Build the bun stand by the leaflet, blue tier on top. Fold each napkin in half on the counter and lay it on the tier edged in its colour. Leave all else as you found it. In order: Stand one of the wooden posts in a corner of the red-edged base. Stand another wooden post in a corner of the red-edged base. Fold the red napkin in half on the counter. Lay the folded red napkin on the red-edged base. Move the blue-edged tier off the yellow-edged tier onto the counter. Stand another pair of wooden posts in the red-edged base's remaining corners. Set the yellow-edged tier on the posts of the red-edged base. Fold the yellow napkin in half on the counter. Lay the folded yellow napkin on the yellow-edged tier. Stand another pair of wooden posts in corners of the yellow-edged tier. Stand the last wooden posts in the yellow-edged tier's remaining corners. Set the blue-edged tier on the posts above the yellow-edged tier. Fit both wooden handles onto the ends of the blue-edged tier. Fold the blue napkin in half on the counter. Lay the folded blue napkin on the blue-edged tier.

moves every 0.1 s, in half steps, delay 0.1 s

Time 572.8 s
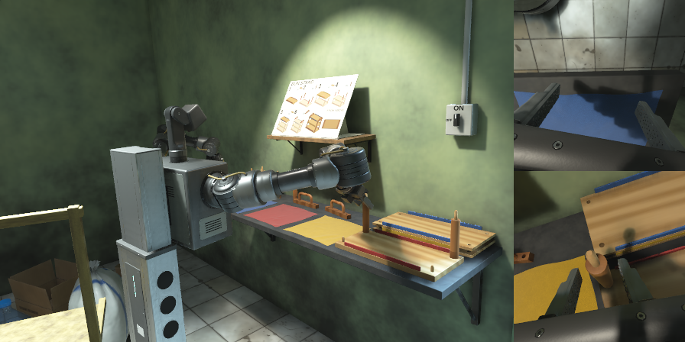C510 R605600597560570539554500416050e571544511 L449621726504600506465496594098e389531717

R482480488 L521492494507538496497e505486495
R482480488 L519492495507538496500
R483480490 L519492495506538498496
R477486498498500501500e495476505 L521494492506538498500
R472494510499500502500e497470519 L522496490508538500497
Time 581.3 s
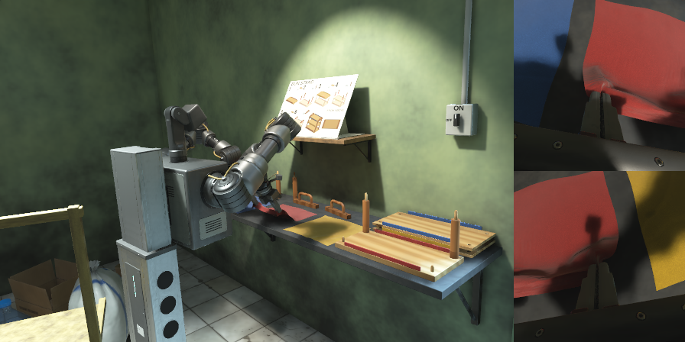C510 R525619657542585531560500420002e531521605 L499618693542585532559500420002e431526704

R531472523 L531474521
R533476522 L531476523498500501500e502490493
R534480524501500502500 L534480524499500502500e506490492
R536482525499500502500 L536482525
R536486525 L536486525
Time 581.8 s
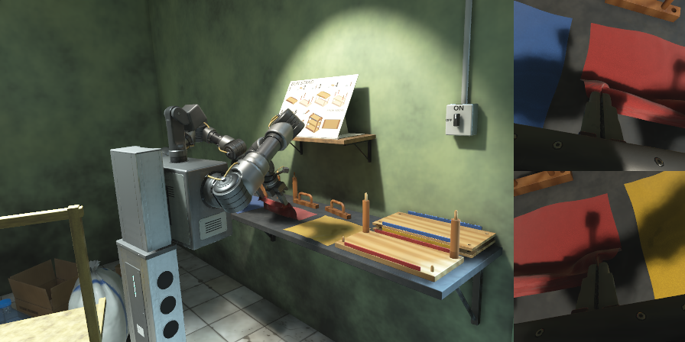C510 R533613663541586531560500420002e535519602 L507613699541586531560500420002e431524703

R538488527 L537488527498500501500
R537492527499500502500 L537490527
R537494527 L538494527499500502500
R538498527499500502500 L538498527
R538502527499500502500 L538502527499500502500
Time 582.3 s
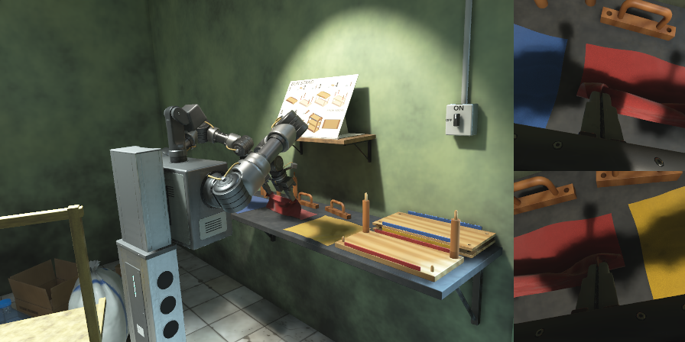C510 R543611670540587530560500420002e538521601 L517611705540587530559500420002e435526702

R538504527499500502500 L537504527499498502500
R537506527499500502500 L537506527499500502500
R536510525499500502500 L534510526499500502500
R535514523499500502500 L535514523497500503500
R534516524499500502500 L534516524
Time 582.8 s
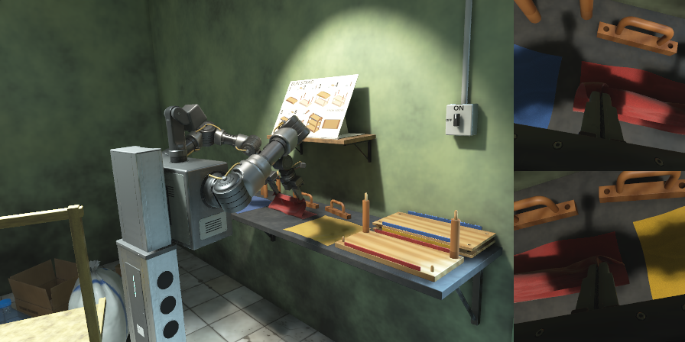C510 R553613676538588528559500420002e539526603 L526613712537588528560500420002e442531699

R526514520499500502500e495514512 L528514519499500502500
R519508516 L519508516
R508502508 L510504508
R502500501
hold
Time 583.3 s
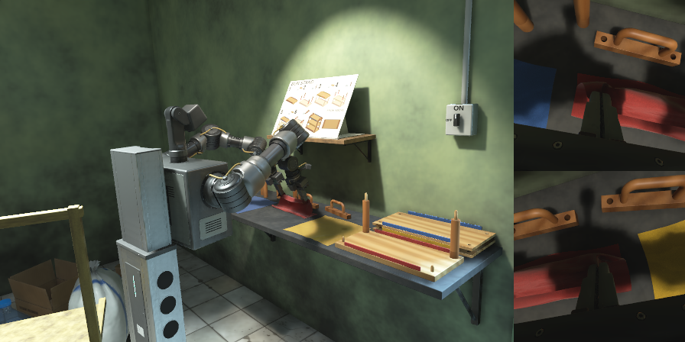C510 R557615680537589527560500420002e538529605 L531615716536589527560500420002e447534697

hold
hold
R495494495 L495492495
R489486491 L487486491e489480499
R482476486 L482476486
R477470484 L477470484
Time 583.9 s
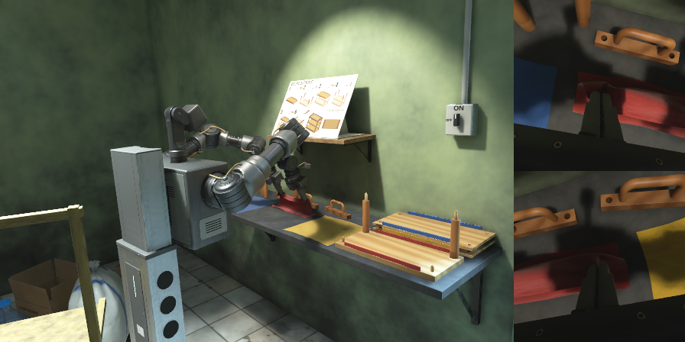C510 R554612678537589528560500420002e538526603 L528612714537589528560500420002e445531697

R475468484 L474466482
R476470482 L474470482499500498500
R476468482499500498500 L474470482
R476470482 L474470480502500499500
R474478480500500500500 L474478480
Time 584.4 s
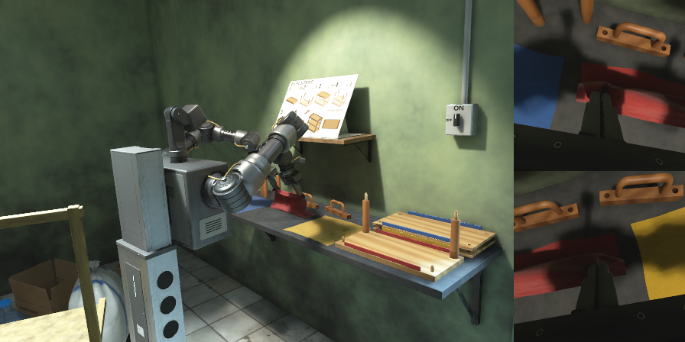C510 R549605674538588528560500420002e537519600 L522605710538588528560500420002e438524699

R471492479 L473492478499500502500
R471508479499500504500 L471510479497500503500
R469522479495500505500 L469522477495500505500
R469528477495500505500 L467528478495500505500
R469526477495500505500 L469526477495500505500
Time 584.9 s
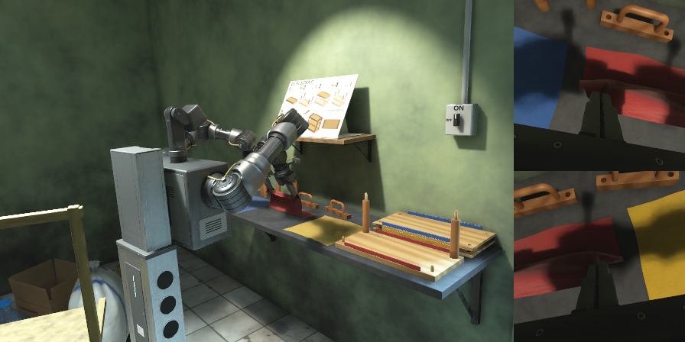C510 R541607668535590526560500420002e538519599 L515607704535590526560500420002e435523700

R474520480497500505500 L474520482497500505500
R481516484497500503500 L482514486
R490510492 L490508492499500502500
hold
hold
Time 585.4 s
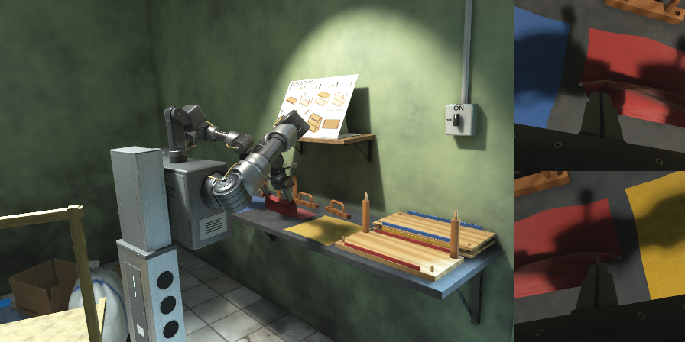C510 R537610665533591524560500420002e538520599 L510610701533591524560500420002e434524702

hold
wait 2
R505504503501500502500 L505506503
R508510506499500502500 L510510506499500502500
R515518510497500505500 L515518510497500505500
R518522514495500505500 L518522514495500505500
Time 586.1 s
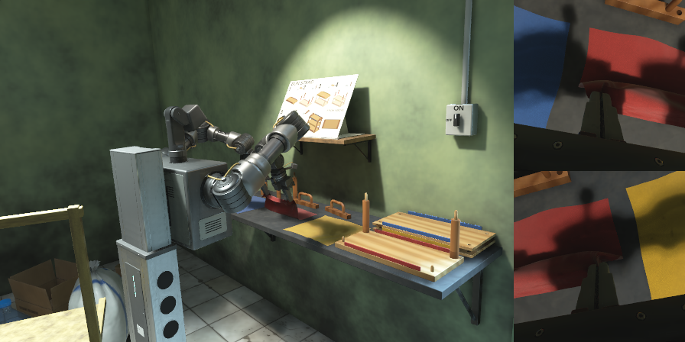C510 R539612666531592523560500420002e539522600 L512612702531592524560500420002e436526701

R520524513495500505500 L518526514495500505500
R520526513495500505500e503518510 L520524513495500505500
R520524513497500505500 L520524513495500505500
R521524515497500505500 L520524513497500505500
R518524514496500507500 L518524514497500505500
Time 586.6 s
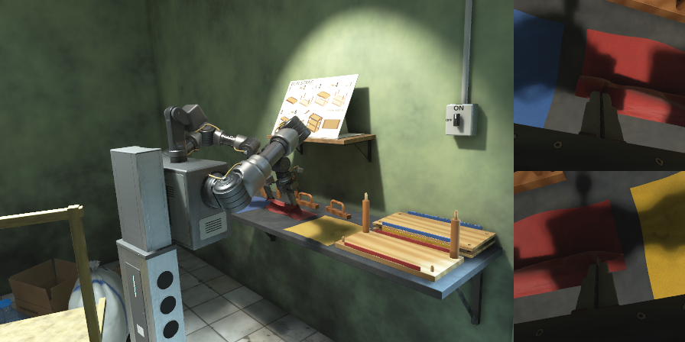C510 R543618670527594520560500420002e540527603 L517618705527594520560500420002e442531700

R519524516496500507500 L518524514495500505500
R518522514496500507500 L518522514494500508500
R518520512496500507500 L518522514494500508500
R518520512494500508500 L518520512496500507500
R518522512494500508500 L518522512496500507500
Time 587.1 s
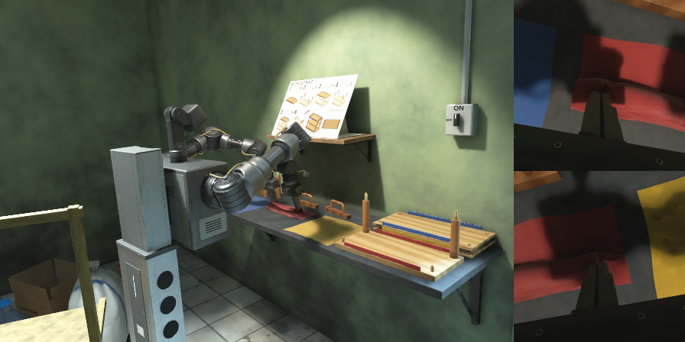C510 R548624673520597516560501420002e540534606 L521624709521597515560500420002e449537697

R518522514494500508500 L518522512494500508500
R518520514495500505500 L518520514494500508500
R515516510495500505500 L515516510495500505500
R510512506 L510512508497500505500
R503506503499500502500 L505506503
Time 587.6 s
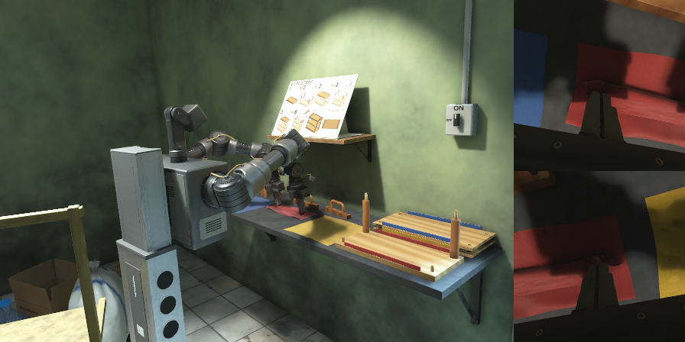C510 R553629676515598511560500420002e538540610 L526629712515598511560500420002e457543691

hold
R500500500
hold
hold
R501502498500500500510 L499502502500500500510
R505504496500500500522 L497504505500500500522
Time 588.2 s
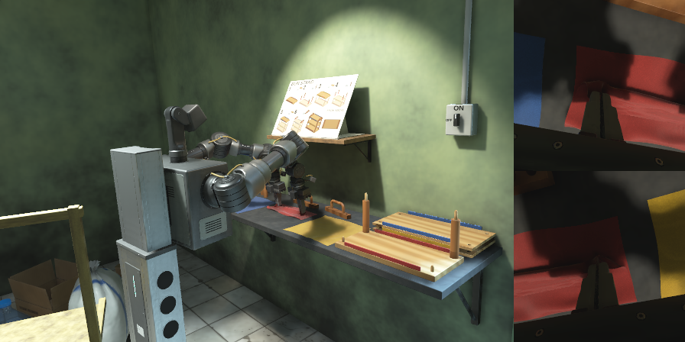C510 R553630676514598511560500420002e538540610 L526629712514598511560500420002e458544691

R507506494 L496506507
R509506493 L497506511
R512506497501500498500 L501506512501500498500
R515504502505500495500 L508506514505500495500
R519502509506500492500e509510495 L514504515506500492500
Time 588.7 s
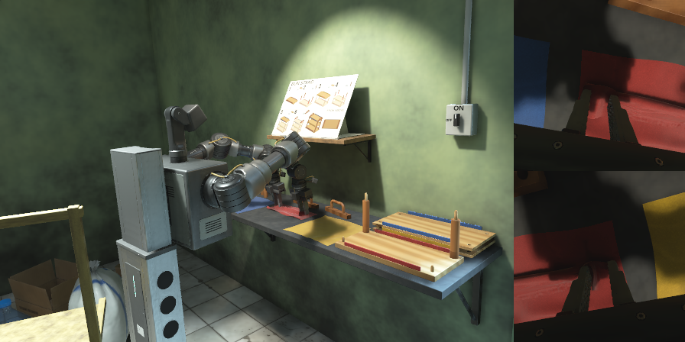C510 R556631676516598512560500420024e540541609 L526631715515598512560500420024e457545692

R523500514508500490500e508514498 L521500517508500490500
R526500518509500487500 L526498518509500487500
R526500520509500487500 L526500520509500487500
R526500518509500489500 L524500518509500487500
R526498518509500489500 L524498518509500487500
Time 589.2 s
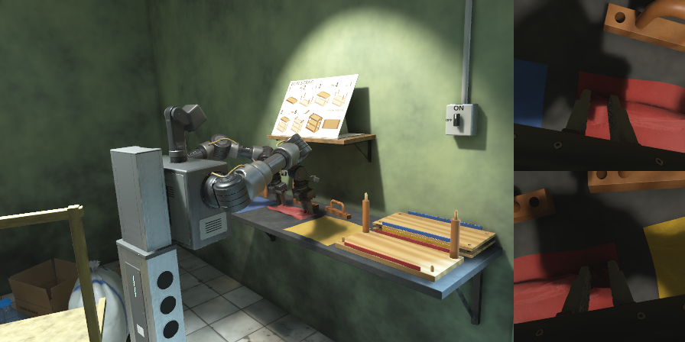C510 R562631680525595519560500420024e541543609 L532631720525595519560500420024e457547693

R522494513509500487500 L521492515511500487500
R515486510510500485500 L515486510511500487500
R508476506512500484500 L508478506510500485500
R503470503512500484500 L503470503512500484500e472472518
R500468500512500484500 L502466499512500484500
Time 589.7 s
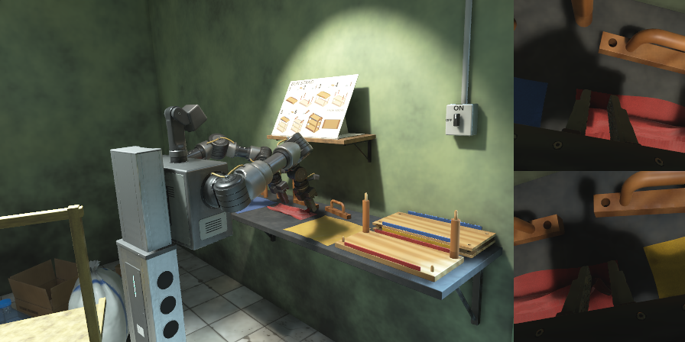C510 R565627682536589527560500420024e542541607 L536627722536589527560500420024e452544696

R498468501510500485500 L500468500510500485500
R500472500509500487500e509492489 L500472500509500487500
R500480500508500490500 L500480500508500490500
R500490500
hold
